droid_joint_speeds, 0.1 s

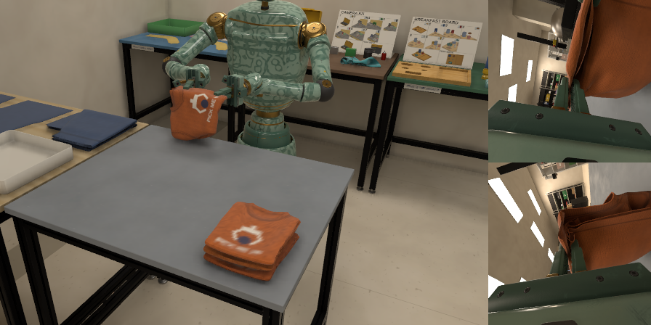R joints 65 28 -66 101 -8 -56 3, 688 -66 182, 96 27 0, 0 1 -100, 8. L joints 65 28 -66 100 -9 -56 3, 690 67 181, 97 -26 1, 1 0 -100, 7. Torso joints 236. Base. Camera 2030 778 686, -81 -36 -45, -42 91 3

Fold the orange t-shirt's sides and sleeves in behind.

[-0.31, -0.18, 0.38, -0.17, -0.05, 0.27, -0.42, 0.94, -0.32, -0.17, 0.40, -0.15, -0.03, 0.26, -0.45, 0.96, 0.087, 0.000, 0.000, 0.00]
